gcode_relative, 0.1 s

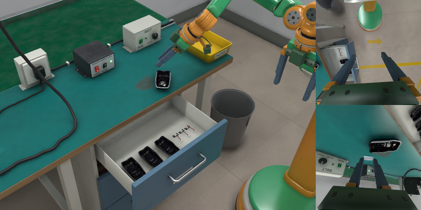R 347 -499 232, 36 -50 -79, 82 57 1, 29. L 274 -52 353, 0 0 -100, 0 100 0, 80. Camera 1041 244 961, -50 -54 -68, -75 66 2

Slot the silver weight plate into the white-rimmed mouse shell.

T1 G91 G1 X4.0 Y8.5 Z-0.5 A-0.1 B0.1 C2.1 S0.0
T2 G91 G1 X0.3 Y-0.1 Z-0.2
